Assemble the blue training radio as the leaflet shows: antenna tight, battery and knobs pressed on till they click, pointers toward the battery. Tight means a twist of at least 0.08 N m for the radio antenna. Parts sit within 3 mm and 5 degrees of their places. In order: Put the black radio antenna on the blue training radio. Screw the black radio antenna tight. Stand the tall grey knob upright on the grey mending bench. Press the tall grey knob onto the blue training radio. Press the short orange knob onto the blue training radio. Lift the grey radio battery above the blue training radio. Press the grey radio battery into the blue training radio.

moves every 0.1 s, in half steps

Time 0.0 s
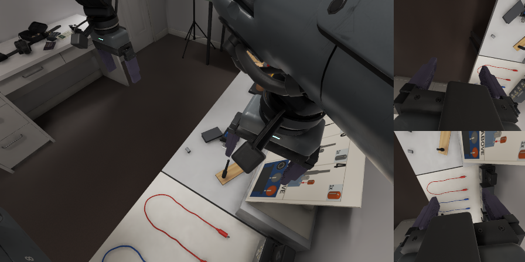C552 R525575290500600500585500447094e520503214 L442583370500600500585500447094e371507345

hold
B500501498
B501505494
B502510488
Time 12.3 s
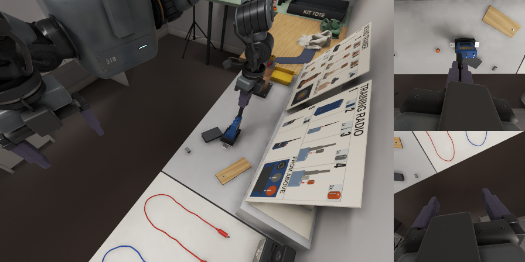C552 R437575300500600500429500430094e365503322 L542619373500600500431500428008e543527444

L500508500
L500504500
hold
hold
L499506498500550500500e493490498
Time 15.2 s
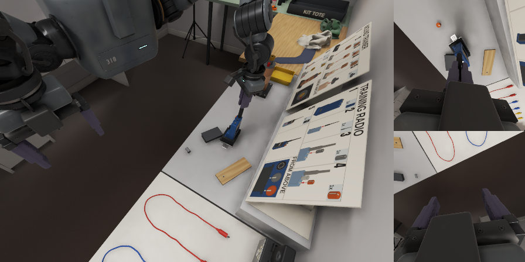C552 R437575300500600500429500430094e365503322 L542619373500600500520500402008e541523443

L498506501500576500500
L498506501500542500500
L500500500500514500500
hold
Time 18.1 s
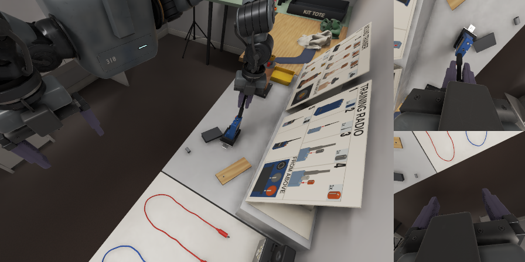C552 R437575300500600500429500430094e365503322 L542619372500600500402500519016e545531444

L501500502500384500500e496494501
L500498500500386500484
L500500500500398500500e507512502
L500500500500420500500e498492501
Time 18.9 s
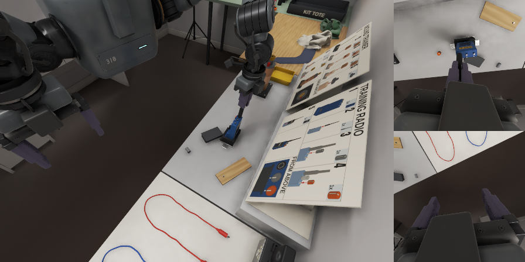C552 R437575300500600500429500430094e365503322 L542619373500600500417500444008e544529444

L500500500500614500500
L499500498500616500500
L497500499500616500500
L497500499500618500500e486478496
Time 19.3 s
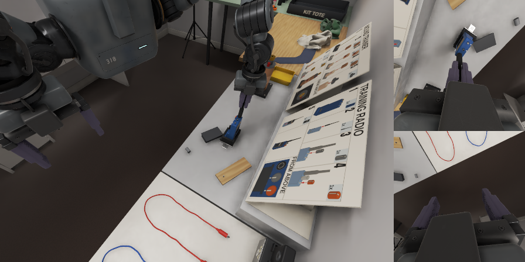C552 R437575300500600500429500430094e365503322 L542619372500600500404500529008e543526443

L498500501500618500500
L498500501500616500500e500500500
L498500501500616500500
L500500500500616500500e500500500
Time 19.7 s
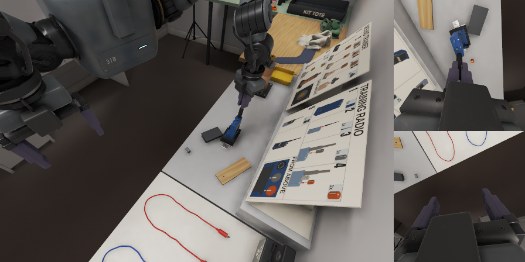C552 R437575300500600500429500430094e365503322 L542619372500600500462500592008e541524443

L500500500500618500500e503504501
L500500500500618500500
L500500500500616500500e501502502
L499500503500616500500
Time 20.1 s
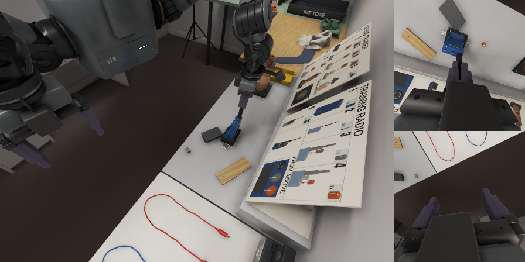C552 R437575300500600500429500430094e365503322 L542619373500600500547500588008e541524443

L501500502500616500500e503502503
L501500502500618500500
L500500500500618500500e501500502
L500500500500618500500e503504501
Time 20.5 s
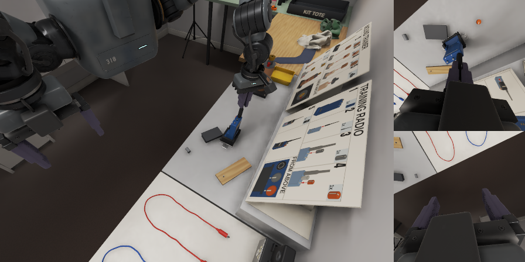C552 R437575300500600500429500430094e365503322 L542619373501600500598499518008e541524443

L500500500501616502500
L500500500501616502500e501500502
L500500500500618500500
L500500500500616500500e505506503
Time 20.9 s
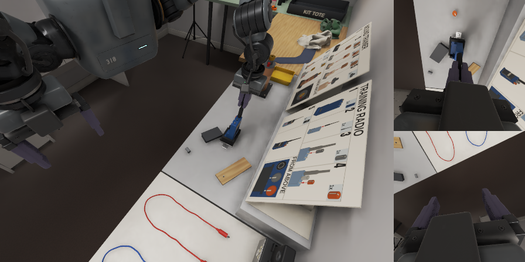C552 R437575300500600500429500430094e365503322 L542619373500600500576500435008e541524443

L500500500500616500500
L502500499501614502510
L502500499501600502508
L500500500500580500500
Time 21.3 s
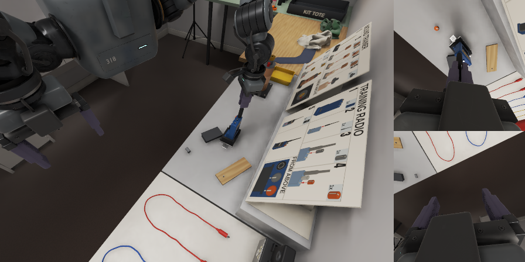C552 R437575300500600500429500430094e365503322 L542619373500600500507500400013e541523443

L498500501500546500500
hold
hold
L502500499500500500500
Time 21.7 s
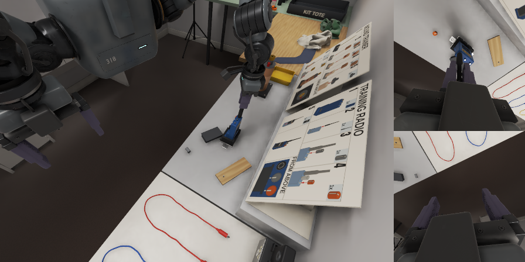C552 R437575300500600500429500430094e365503322 L542619373500600500494500400016e540522443

hold
hold
hold
L499500503500450500500
L499500503500400500500
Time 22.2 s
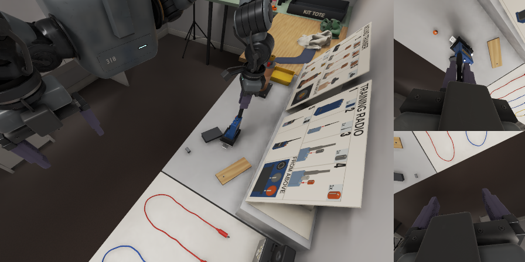C552 R437575300500600500429500430094e365503322 L542619373500600500509500400016e541523443

L498500501500384500500e511518503
L498500501500384500500
L498500501500384500500
L498500501500384500500
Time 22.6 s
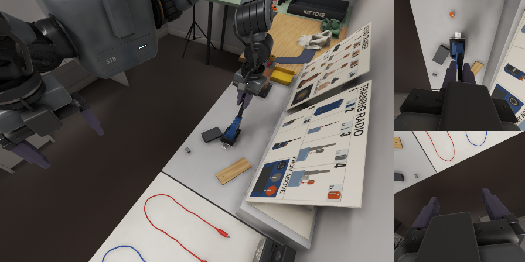C552 R437575300500600500429500430094e365503322 L542619373500600500583500444016e543527444

L500500500500384500500e508518500
L500500500500382500500
L497500499500384500500e499502498
L499500498500384500500e497496497
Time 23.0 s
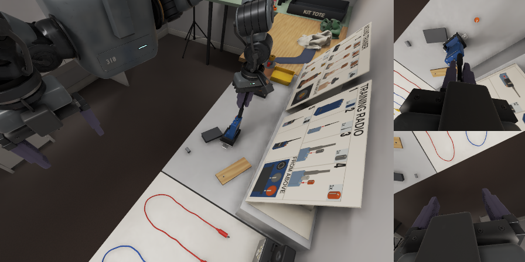C552 R437575300500600500429500430094e365503322 L542619373500600500596500528016e545530444

L499500498500382500500
L500500500500382500500e499498498
L500500500500384500500
L499500498500384500500e497496497
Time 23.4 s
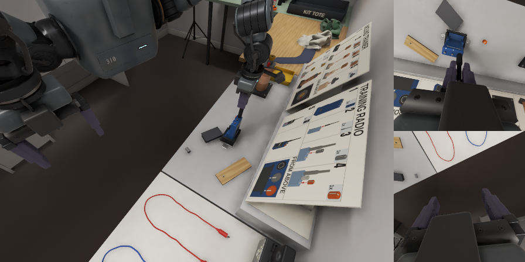C552 R437575300500600500429500430094e365503322 L542619373500600500548500587016e545530444

L500502500501384502500e497496497
L502498499500384500500
L502498499500382500500e497498499
L502500499500382500500
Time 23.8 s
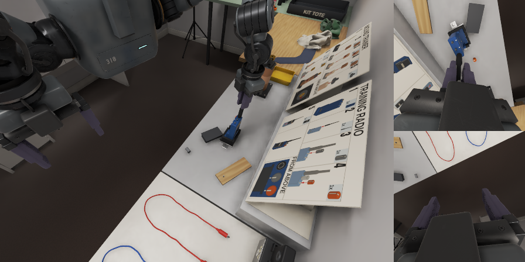C552 R437575300500600500429500430094e365503322 L542619373500600500453500588016e545530444

L500500500500384500500e499498498
L500500500500384500500e497494499
L502500499500384500500
L500502500501384502500e500500500
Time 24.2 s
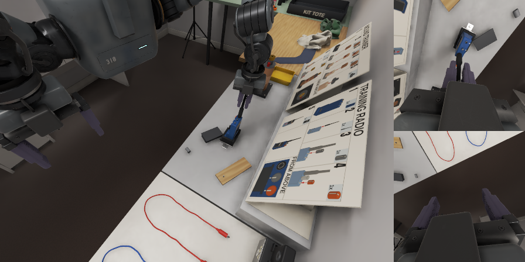C552 R437575300500600500429500430094e365503322 L542619373500600500402500519016e545531444

L500500500500382500500e498494501
L501498502500386500484
L501500502500400500500e508514504
L502500499500420500500
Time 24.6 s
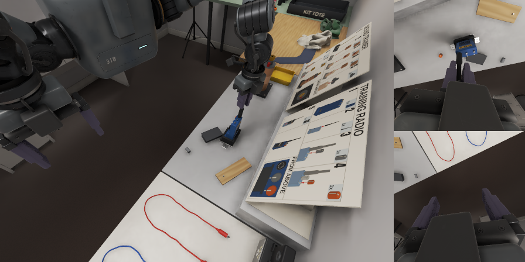C552 R437575300500600500429500430094e365503322 L542619373500600500420500440016e546532444

L500500500500454500500
L500502500500492500500
L500502500500548500500
L500502500500594500500e491482499
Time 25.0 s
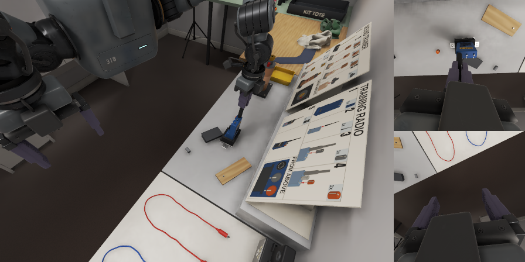C552 R437575300500600500429500430094e365503322 L542619373500600500423500436008e546532444

L500502500500614500500
L498502501500618500500
L497502499500616500500e488478495
L497502499500616500500
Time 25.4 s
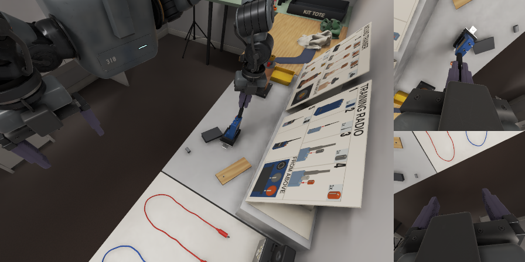C552 R437575300500600500429500430094e365503322 L542619373500600500402500518008e544528444

L497502499500618500500
L498502501500618500500
L498502501500616500500e496494499
L496502501500616500500
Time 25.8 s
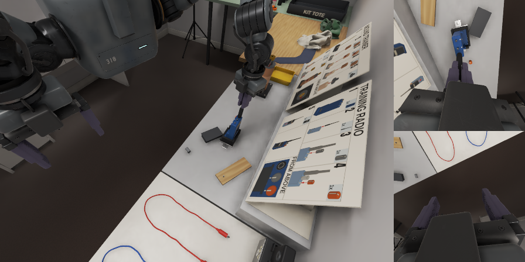C552 R437575300500600500429500430094e365503322 L542619373500600500452500588008e542525443

L496502501500616500500e500502500
L498502501500618500500
L498502501501618502500e503502501
L498502501500616500500
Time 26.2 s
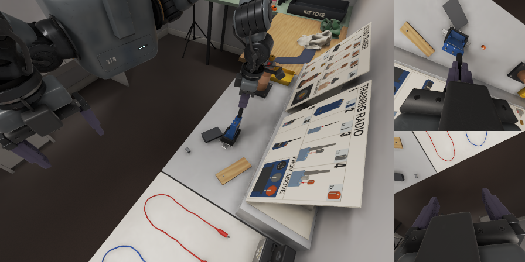C552 R437575300500600500429500430094e365503322 L542619373500600500538500593008e541524443

L498502501500616500500e501500502
L499502503501618502500e503506501
L501502502501618502500
L500502500501616502500e503502501
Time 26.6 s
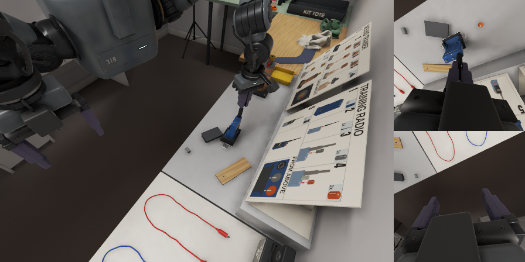C552 R437575300500600500429500430094e365503322 L542619373500600500596500529008e541524443

L500502500500616500500
L501502502500618500500e503504503
L501502502500616500500
L500502500500616500500e503502501
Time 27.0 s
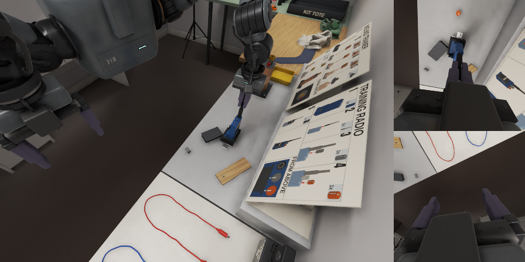C552 R437575300500600500429500430094e365503322 L542619373500600500583500444008e541524444

L500502500500618500500e502504499
L500502500500614500510
L500502500500600500508
L500502500500580500500
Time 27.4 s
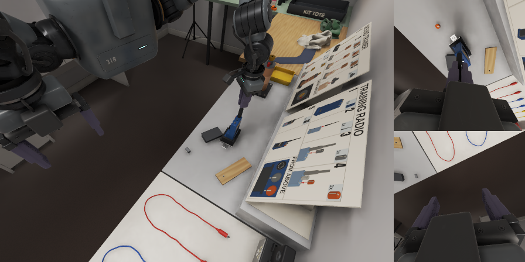C552 R437575300500600500429500430094e365503322 L542619373500600500514500401008e541523443

L500502500500546500500
hold
hold
hold
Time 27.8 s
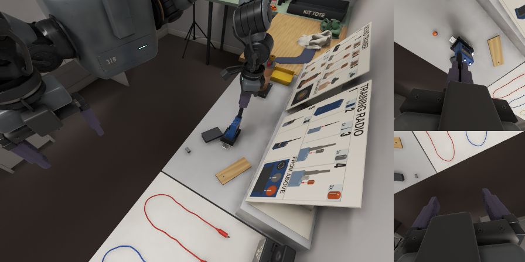C552 R437575300500600500429500430094e365503322 L542619373500600500494500400012e540522443

hold
hold
hold
L502498499501450502500
L502498499501402502500
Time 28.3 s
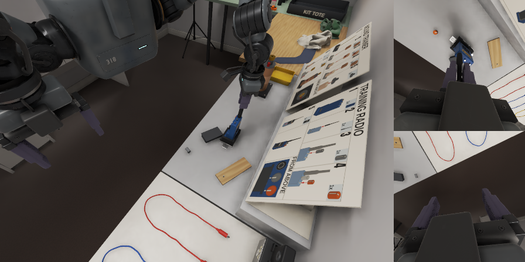C552 R437575300500600500429500430094e365503322 L542620373500600500509500400016e541523443

L500500500500386500500e513520502
L498500501500384500500
L498500501500382500500
L500500500500382500500e509518501
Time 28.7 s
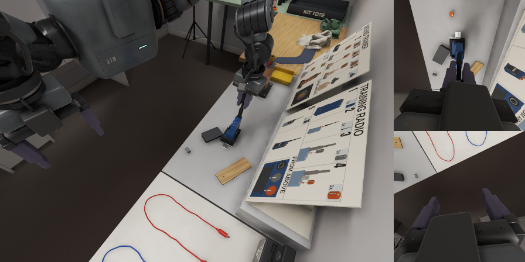C552 R437575300500600500429500430094e365503322 L542619373500600500582500443016e544528444

L499500498500384500500
L500500500500384500500
L498500501500384500500e500500500
L499500498500382500500
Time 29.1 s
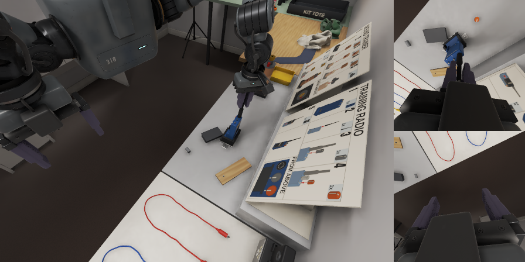C552 R437575300500600500429500430094e365503322 L542620373500600500596500528016e545530445

L499500498500382500500e499498496
L500502500500384500500e497494497
L500500500500384500500
L499500498500384500500e497498497
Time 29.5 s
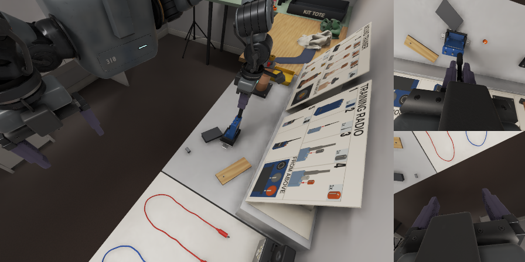C552 R437575300500600500429500430094e365503322 L542620373500600500539500592016e545531444

L501500497500384500500e497494497
L502498499500384500500e499500498
L500500500500382500500e499498498
L500500500500382500500
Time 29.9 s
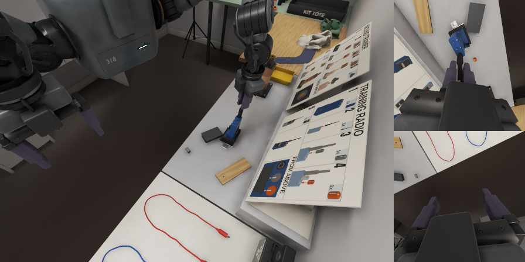C552 R437575300500600500429500430094e365503322 L542620372501600500453500588016e545530444

L502500499500384500500e497496499
L503500501501384502500e497496499
L500498500500384500500e502504499
L500500500500384500500e500500500
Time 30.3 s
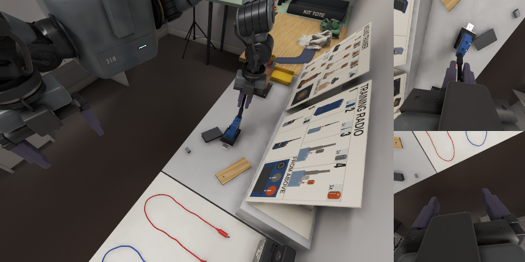C552 R437575300500600500429500430094e365503322 L542619372500600500402500519016e545530444

L500502500500384500500e500500500
L501500502500386500484
L501500502500400500500e501500502
L500500500500420500500e496492501
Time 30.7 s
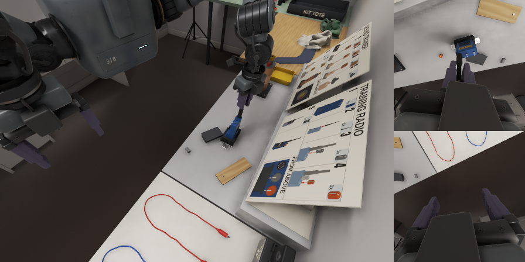C552 R437575300500600500429500430094e365503322 L542620373500600500420500440016e545531444

L500498500500454500500
L500500500500492500500
L500500500500548500500e496490499
L500500500500594500500
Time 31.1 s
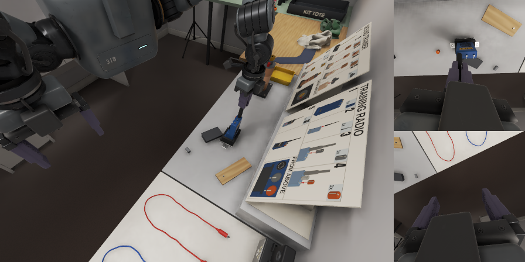C552 R437575300500600500429500430094e365503322 L542619373500600500423500436008e545530444

L500500500500614500500
L500500500500616500500
L500500500500616500500
L499500498500616500500e486478494
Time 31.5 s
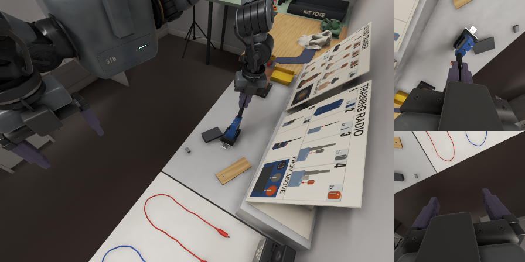C552 R437575300500600500429500430094e365503322 L542619372500600500402500518008e543527443

L498500501500618500500
L498500501499618498500e496492499
L498500501499616498500e504506501
L500500500500616500500
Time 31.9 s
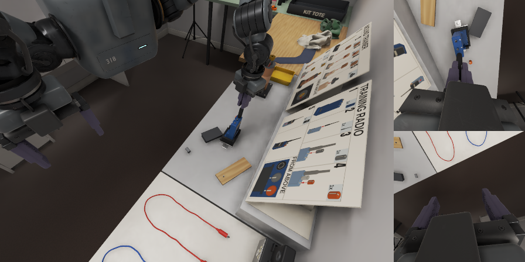C552 R437575300500600500429500430094e365503322 L542619373500600500452500588008e542525443

L500500500500616500500e501502502
L500500500500616500500
L500500500500616500500e501502504
L500500500500618500500
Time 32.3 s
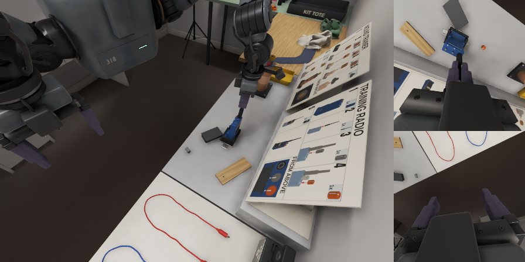C552 R437575300500600500429500430094e365503322 L542619373500600500537500593008e542524443

L500500500498618501500e501500504
L500500500498618501500e504504505
L500500500500616500500
L500500500500616500500e503502503
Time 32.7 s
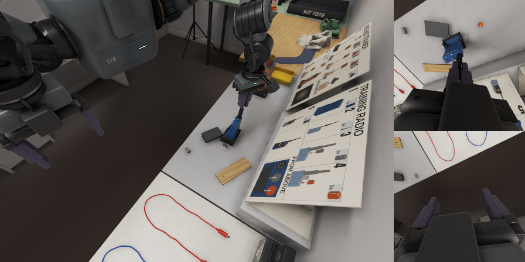C552 R437575300500600500429500430094e365503322 L542619373500600500596500529008e541524443

L500502500498618501500
L501502502499618503500e503504503
L500500500500616500500
L500500500500616500500e504506501
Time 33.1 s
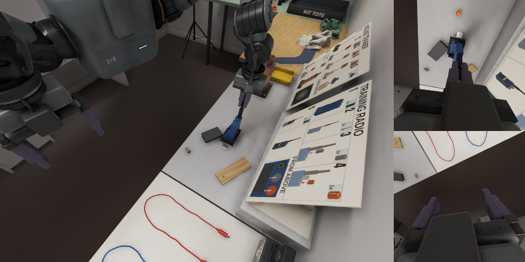C552 R437575300500600500429500430094e365503322 L542619373500600500583500444008e541524443

L500500500501616502500
L502502499501614502510
L499500498500600500508
L500500500500580500500
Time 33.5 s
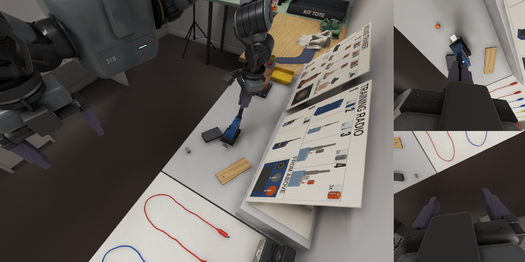C552 R437575300500600500429500430094e365503322 L542620373500600500522500403008e541523443

L500500500500546500500
hold
L500500500500502500500
hold
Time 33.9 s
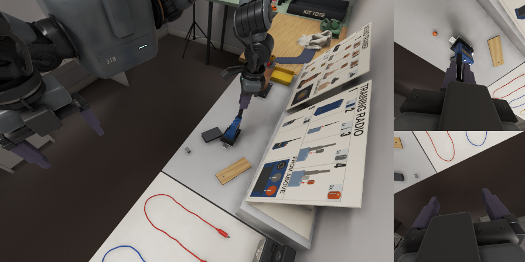C552 R437575300500600500429500430094e365503322 L542620373500600500494500400016e540522443

hold
hold
L500500500500450500500
L498500501500400500500
L498502501500384500500
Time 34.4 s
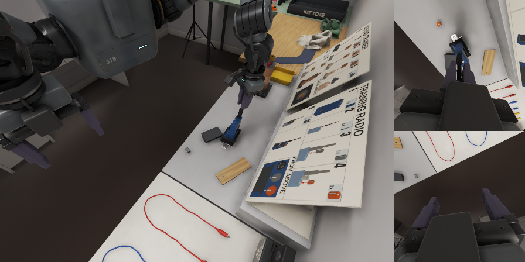C552 R437575300500600500429500430094e365503322 L542620373500600500540500409016e542524443

L498500501500384500500
L498500501500384500500e509516503
L500500500500384500500
L500500500500382500500
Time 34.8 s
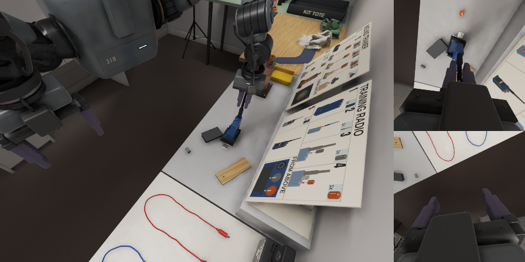C552 R437575300500600500429500430094e365503322 L542620373500600500596500473016e544528444

L500500500500382500500e509518501
L497500499500384500500e498498501
L499500498500384500500
L499500498500384500500e499500498
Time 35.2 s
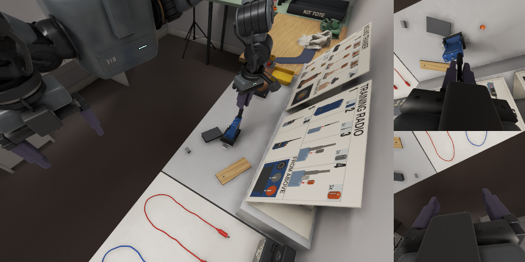C552 R437575300500600500429500430094e365503322 L542620373500600500581500558016e545531444

L500502500500384500500e497494499
L500500500500382500500
L499500498500382500500e499498498
L499500498500384500500e497496497
